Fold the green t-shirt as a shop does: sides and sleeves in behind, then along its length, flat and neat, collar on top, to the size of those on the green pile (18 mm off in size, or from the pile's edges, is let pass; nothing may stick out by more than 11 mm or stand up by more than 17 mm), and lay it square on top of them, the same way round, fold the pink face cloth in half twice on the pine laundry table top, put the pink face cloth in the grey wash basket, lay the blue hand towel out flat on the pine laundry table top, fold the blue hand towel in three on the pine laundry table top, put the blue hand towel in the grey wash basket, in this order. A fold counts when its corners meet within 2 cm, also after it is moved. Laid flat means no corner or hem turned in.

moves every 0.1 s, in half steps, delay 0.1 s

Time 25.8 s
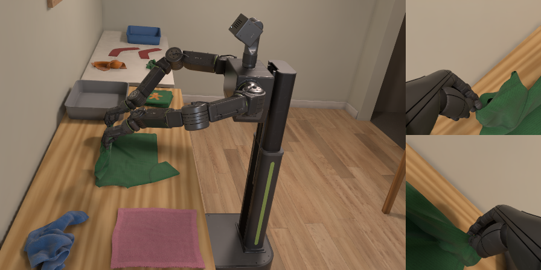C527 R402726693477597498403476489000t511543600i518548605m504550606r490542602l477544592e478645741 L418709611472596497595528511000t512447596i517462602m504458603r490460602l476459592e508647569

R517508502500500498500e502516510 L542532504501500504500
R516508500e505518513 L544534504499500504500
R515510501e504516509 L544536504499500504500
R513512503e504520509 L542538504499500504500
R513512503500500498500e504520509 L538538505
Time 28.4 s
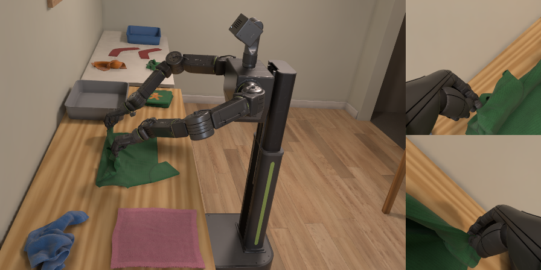C527 R401728692478598498403478489000t511543600i518548605m504550606r490542602l477544592e479651743 L425717611468595497594532511000t512447596i517462602m504458603r490460602l476459592e511653566

R469498497 L437478492499500496500
R469502497 L437482492
R469504497499500504500 L438486492501500498500
R470504497 L443488493501500496500
R473506498 L447490494
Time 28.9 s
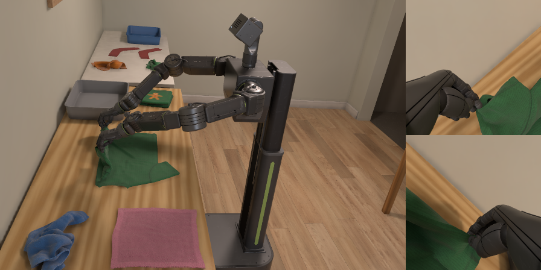C527 R394728691477597498403477488000t511543600i518548605m504550606r490542602l477544592e478653737 L411712610471596497595529511000t512447596i517462602m504458603r490460602l476459592e504649573

R477508497501500504500 L452492495500498498500
R479508497 L456494496500498498500
R483506496499500504500 L462496497e472502546
R489504498 L475496498
L489496498500500500500
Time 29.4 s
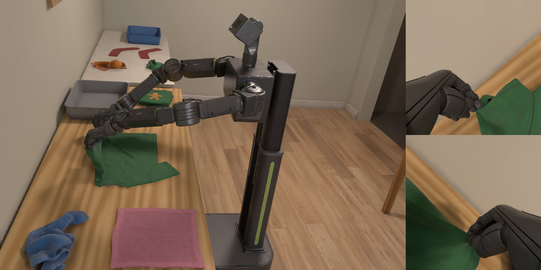C527 R388730691475597498404475488000t511543600i518548605m504550606r490542602l477544592e477657730 L399711608474597497596526512000t512447596i517462602m504458603r490460602l476459592e498649582

hold
hold
hold
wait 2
R507498503 L504500501
hold
